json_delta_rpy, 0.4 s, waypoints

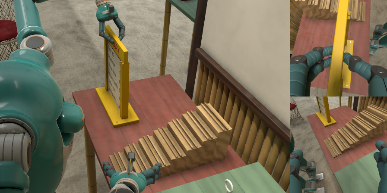R 334 -212 279, 19 87 -46, 98 -21 0, 126, tips 0 -75 146, 12 74 147, -12 74 147. L 326 436 347, 27 -52 -81, -94 -33 -11, 11, tips 0 14 143, 12 -14 145, -12 -14 145. Base. Camera 250 -885 1022, 13 80 -59, 99 -13 5

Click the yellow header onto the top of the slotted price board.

{"right": {"position": {"x": 0.1, "y": -0.1, "z": -0.6}}, "left": {"position": {"x": -0.5, "y": -0.2, "z": 17.1}, "grip": 0.12, "thumb": {"thumb_x": 0.0, "thumb_y": 1.8, "thumb_z": 0.1}, "index": {"index_x": 0.0, "index_y": -1.7, "index_z": 0.1}, "middle": {"middle_x": 0.0, "middle_y": -1.7, "middle_z": 0.2}}}
